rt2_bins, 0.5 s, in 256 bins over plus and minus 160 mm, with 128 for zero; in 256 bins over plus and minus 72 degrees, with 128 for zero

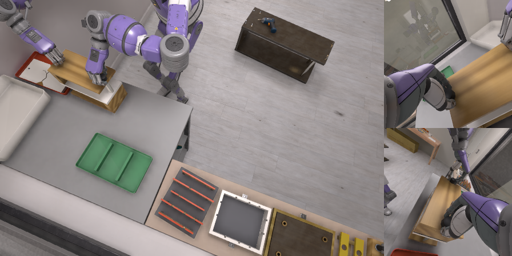R 551 -73 990, 0 0 -100, -12 99 0, 24, tips 15 26 125, 21 65 126, 4 66 125, -13 65 122. L 486 141 990, 0 0 -100, -95 -32 0, 26, tips 16 -26 125, 21 -67 126, 4 -66 126, -13 -65 122. Base. Camera 621 741 1721, -28 -22 -94, -67 74 3

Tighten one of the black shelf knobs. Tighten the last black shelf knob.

0 128 130 128 128 128 50 234 129 142 123 127 120 125 128 126 127 128 126 128 127 129 128 127 128 51 233 129 115 123 127 137 125 128 130 127 128 131 128 128 128 128
